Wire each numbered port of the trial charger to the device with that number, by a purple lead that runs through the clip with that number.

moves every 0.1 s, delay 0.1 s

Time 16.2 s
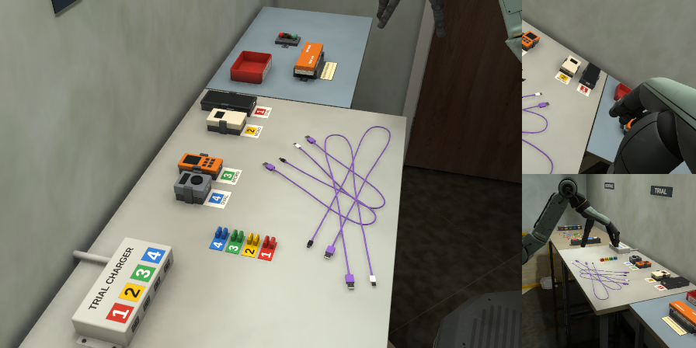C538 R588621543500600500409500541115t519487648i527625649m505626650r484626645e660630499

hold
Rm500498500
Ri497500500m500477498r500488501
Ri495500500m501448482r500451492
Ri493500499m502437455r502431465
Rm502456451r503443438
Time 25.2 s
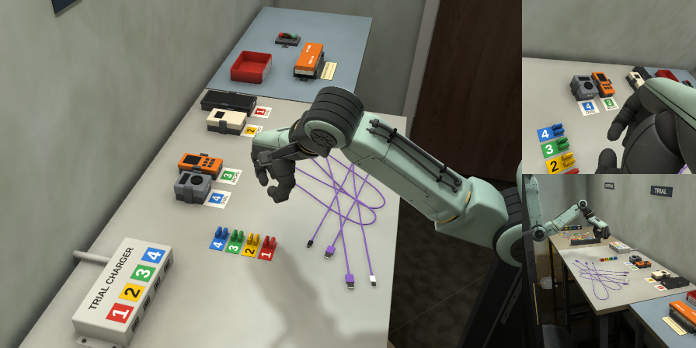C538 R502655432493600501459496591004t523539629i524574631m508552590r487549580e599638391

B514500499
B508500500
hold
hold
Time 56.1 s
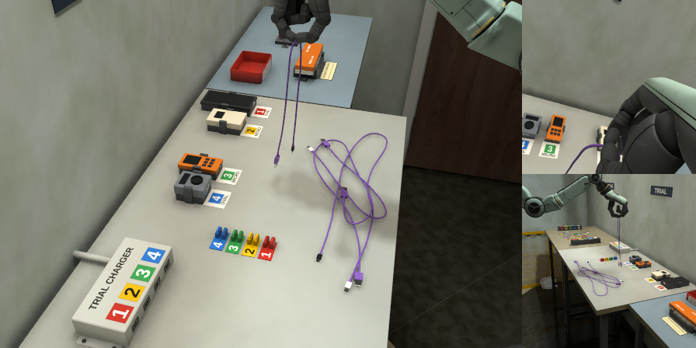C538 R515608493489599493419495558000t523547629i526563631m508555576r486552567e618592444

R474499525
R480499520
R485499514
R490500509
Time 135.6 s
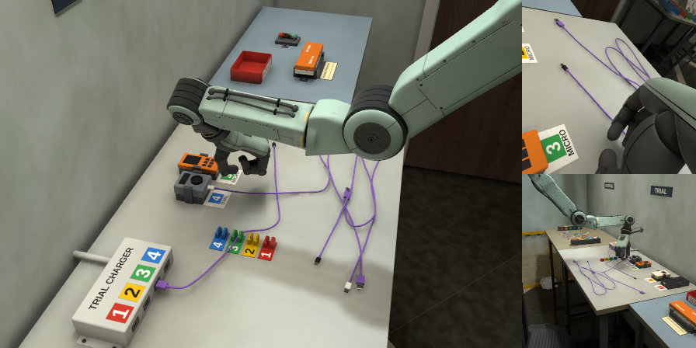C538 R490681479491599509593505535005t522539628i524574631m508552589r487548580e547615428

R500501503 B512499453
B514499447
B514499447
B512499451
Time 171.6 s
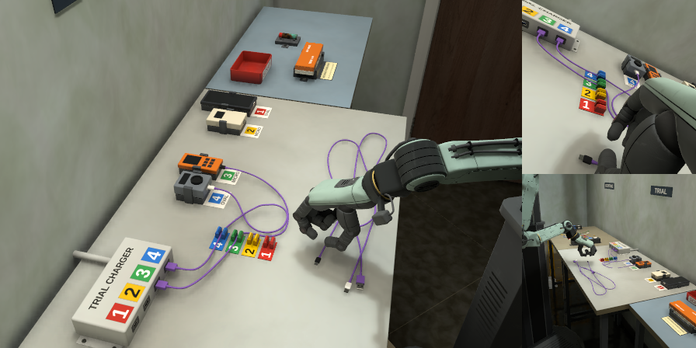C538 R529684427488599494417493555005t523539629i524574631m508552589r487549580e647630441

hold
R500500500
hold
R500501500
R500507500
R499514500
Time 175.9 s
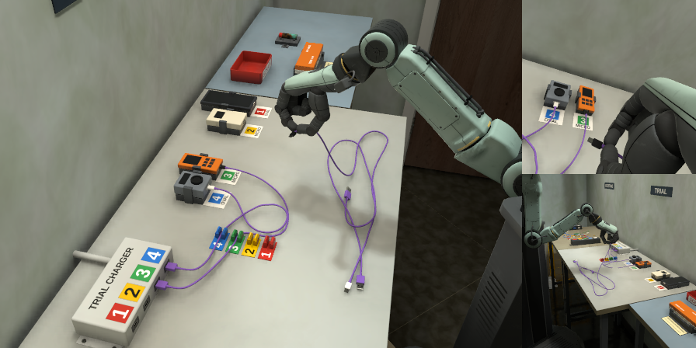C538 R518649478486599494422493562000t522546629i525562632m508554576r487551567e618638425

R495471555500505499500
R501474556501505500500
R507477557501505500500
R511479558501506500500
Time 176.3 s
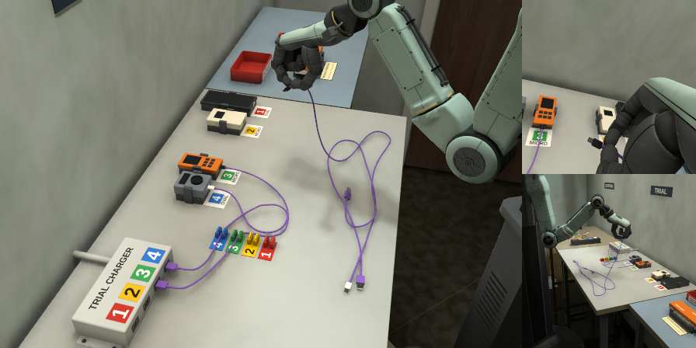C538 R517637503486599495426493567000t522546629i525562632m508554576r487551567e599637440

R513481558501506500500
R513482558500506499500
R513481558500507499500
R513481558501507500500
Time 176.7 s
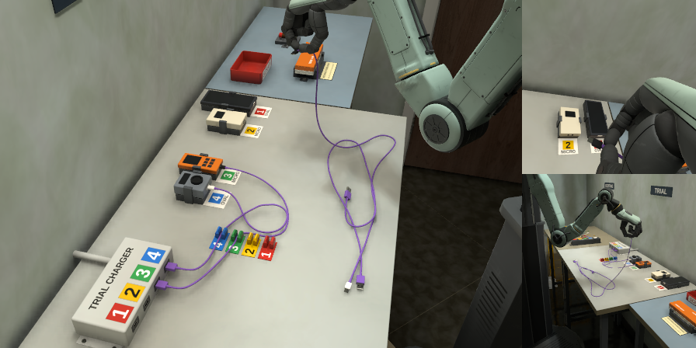C538 R522628529486599495433494574000t522546629i525562632m508554576r487551567e590633457

R513481558501506500500
R514484557501506500500
R515493555501508500500
R515505551501509500500
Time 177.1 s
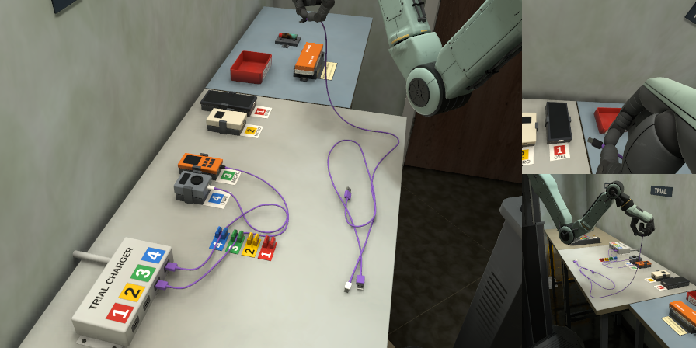C538 R529621554486599496440494580000t522546629i525562632m508554576r487551567e587625476

R515522540501509500500
R514536528502509500500
R511544518502509500500
R507547509501510500500
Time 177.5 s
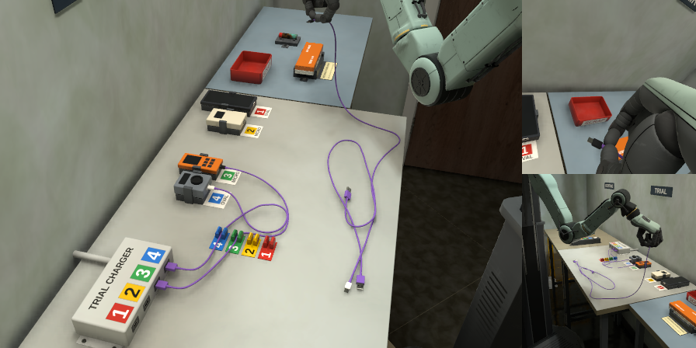C538 R535632571486599499451494587000t522546629i525562632m508554576r487551567e589622481

R500547498501510500500
R493545489501511500500
R487541480501511499500
R483537474501511499500
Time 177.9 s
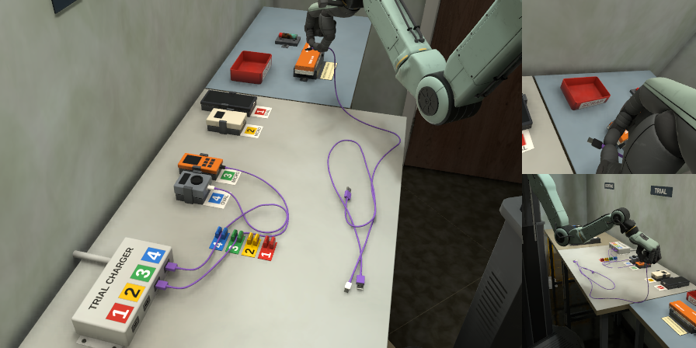C538 R535651570486599501466494594000t522546629i525562632m508554576r487551567e591628472

R481534472501511500500
R481532472501511500500
R481530472501511500500
R480529473501512499500
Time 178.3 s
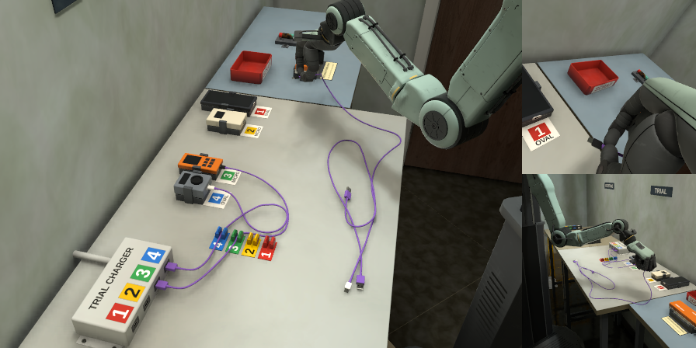C538 R527666558487599504482493598000t522546629i525562632m508554576r487551567e591632459

R478527473501514498500
R477524473501516498500
R475521474502518497500
R473519475502519496500
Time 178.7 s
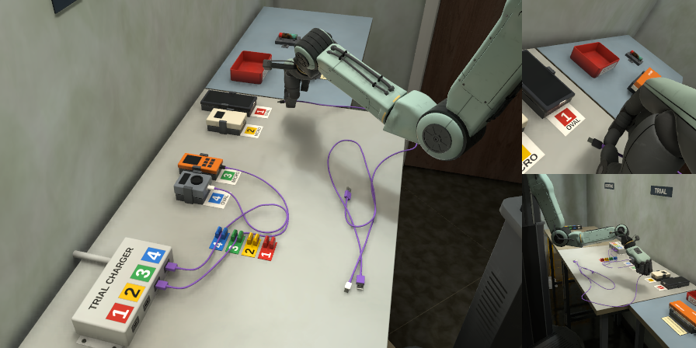C538 R517678547491599509504492600000t522546629i525562632m508554576r487551567e588633452

R473518477502519496500
R473516481502517497500
R474514490501511498500
R476512499500505499500
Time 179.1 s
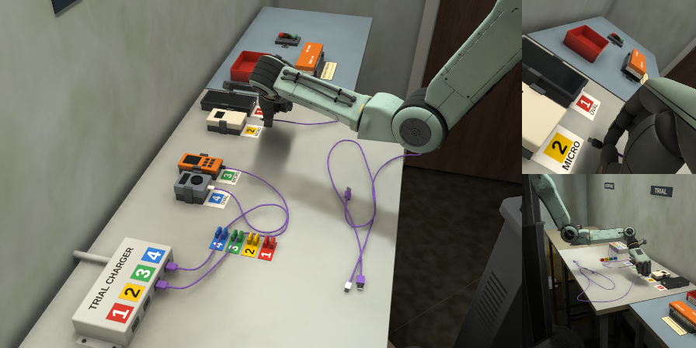C538 R505685538499599514530487595000t522546629i525562632m508554576r487551567e575630453

R482507503
R488502503499500500500
R494500502
hold
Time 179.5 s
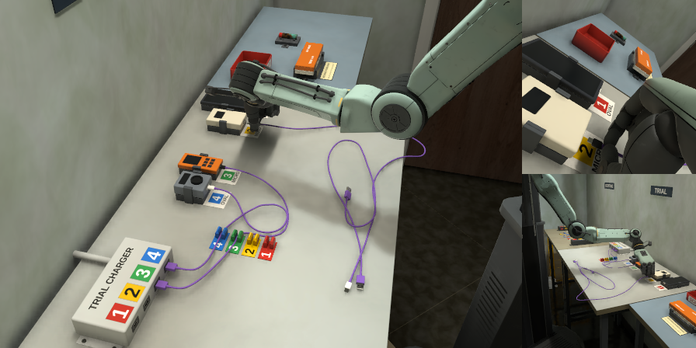C538 R498688539501599513532487594000t522546629i525562632m508554576r487551567e566625457

hold
R501500500500500501500
R501500500499500504500
R501500500499499507500
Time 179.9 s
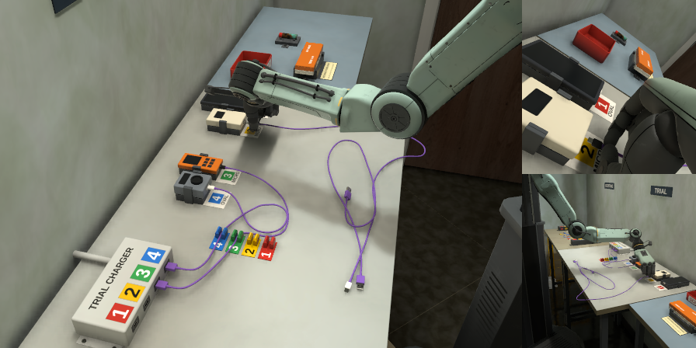C538 R498688539499599513532488594000t522546629i525562632m508554576r487551567e565624457

R502499501499499507500
R502499500499499506500
R501499500499500504500
R500501500
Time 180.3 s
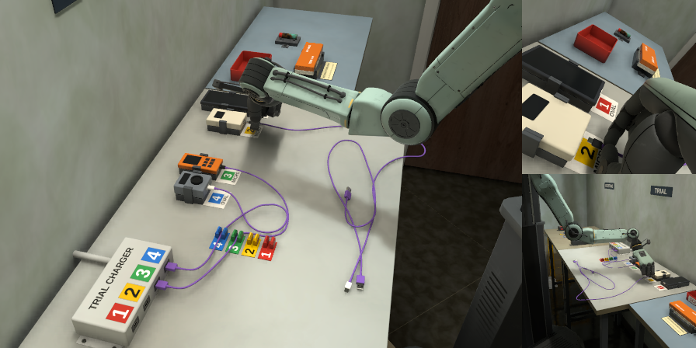C538 R498688539489599511532493594000t522546629i525562632m508554576r487551567e570627456

hold
hold
hold
R499499501
R498499501499500499500
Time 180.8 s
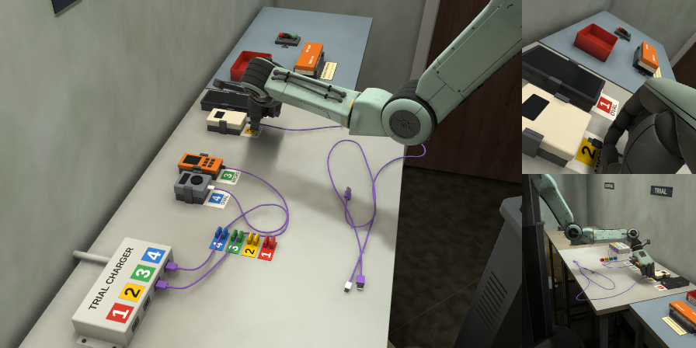C538 R498688539489599511533493594000t522546629i525562632m508554576r487551567e571627456

R498499501
R498500501
R497500501
R497499501
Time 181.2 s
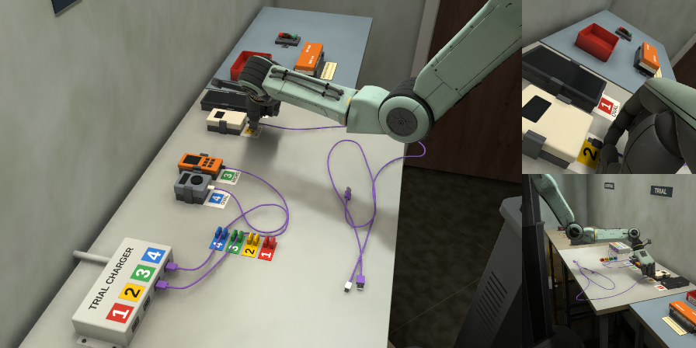C538 R497688539490599510532494594000t522546629i525562632m508554576r487551567e569626457

R497499500
R496499500
R496499501
R496500501
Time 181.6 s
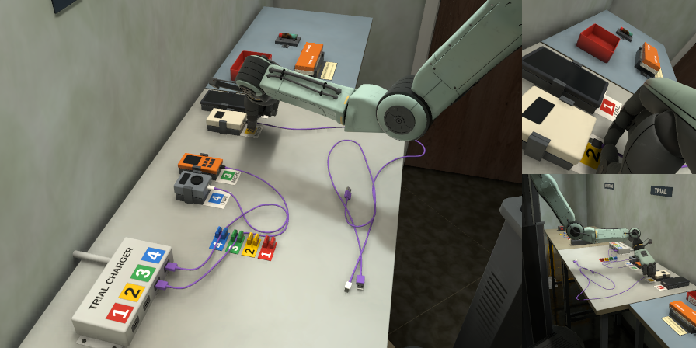C538 R496688540490599510533494594000t522546629i525562632m508554576r487551567e568625457

R495500500
R494500500
hold
R495499501
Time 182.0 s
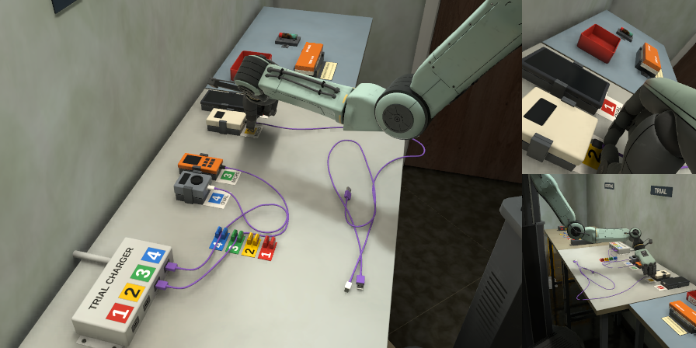C538 R496688540490599510533494594000t521546629i525563632m508554576r487551567e567625457

hold
hold
hold
hold
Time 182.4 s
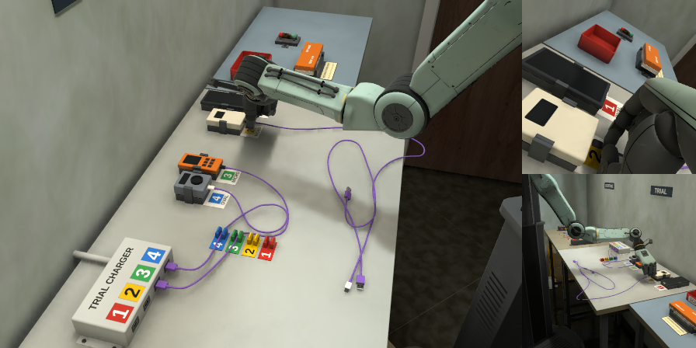C538 R495688540490599510533494594000t521546629i525563632m508554576r487551567e567625458

R494499500
R493499500
R492499501
R490499501
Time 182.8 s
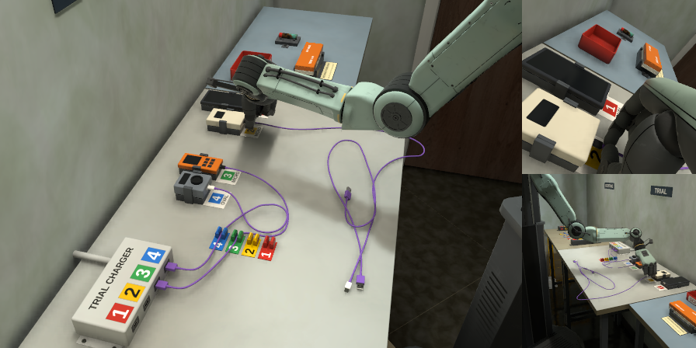C538 R495688540490599510533494594000t521546629i525563632m508554576r487551567e566625458

R489498501
R487498501
hold
hold
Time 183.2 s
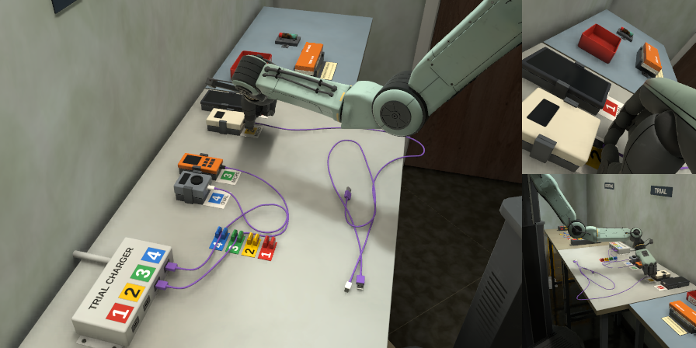C538 R495688540491599510533494594000t521547629i525563632m508554576r487551567e565624458

R491498501t502508495i502490494
R494498499t502504497i501496496m500500502r500499503
R499498499t501495500i499506498m500499505r500497507
R503498498t501489500i499513499m500499511r500498510
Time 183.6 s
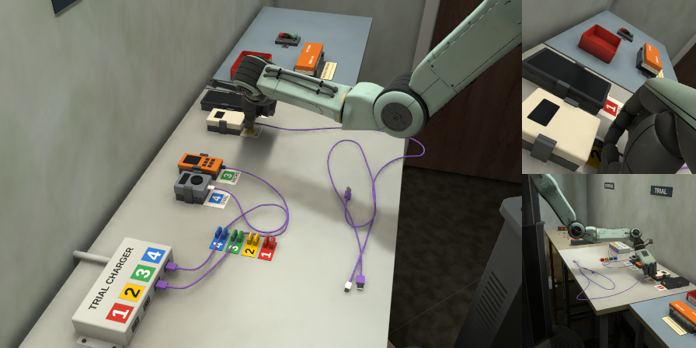C538 R495688540490599510533494594000t522547629i525564632m508554577r487550569e566625458

R508496498500500499500i498513499m500499506r500499509
R514494495t500493500i499508500
R516487486500496499500m500500503
R515484474500491500500m500500505
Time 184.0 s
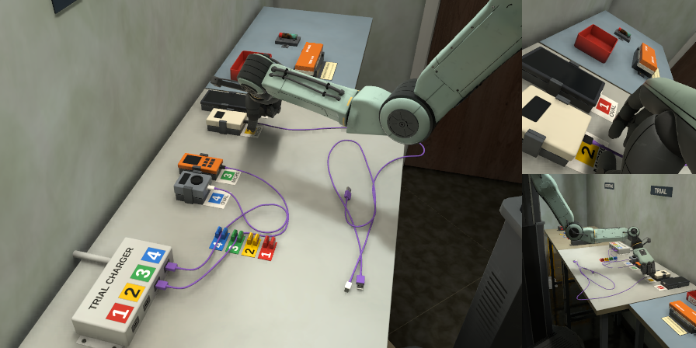C538 R498685537490599510532494595010t522536629i523577630m508552584r487549579e570627456

R516490459499487500500
R519497448499484499500
R521500442499482499500
R522501441498481500500
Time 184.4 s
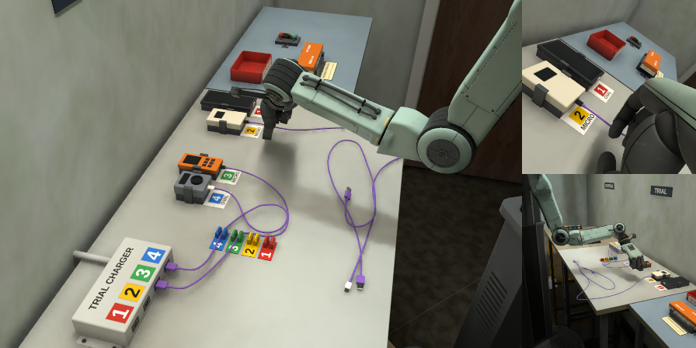C538 R506681518489599508511494599010t522536629i523578630m508552589r487549580e585634444

R522502442498481500500
R522502442499481499500
R521501442498481499500
R521501441498481500500
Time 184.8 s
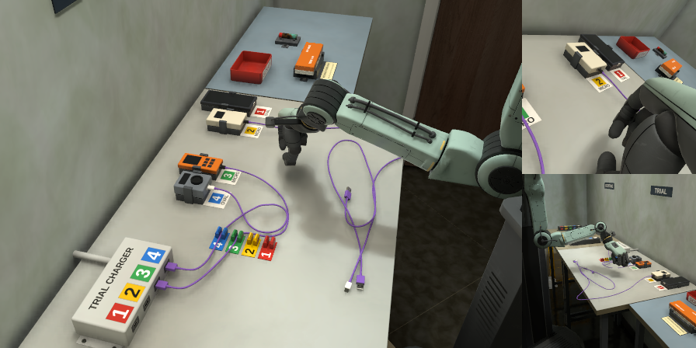C538 R516681493489599503483495598010t522536629i523578630m508552589r487549580e608638431

R522501441498481500500
R522501442498480499500
R521501441498480499500
R521502442498481499500
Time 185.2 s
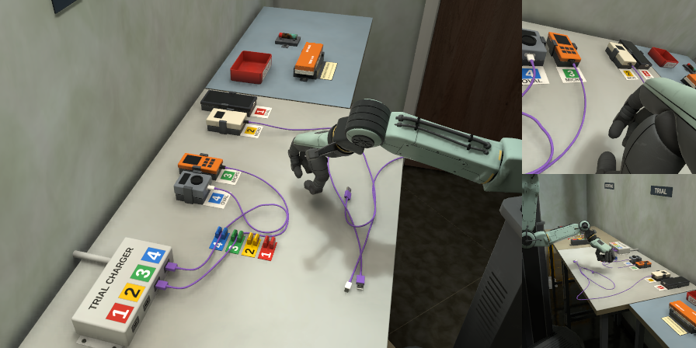C538 R525681467489599499455496589010t522536629i523578630m508552589r487549580e630636426

R520502445498482499500
R519501448498483499500
R518501452498485499500
R516501456498486499500
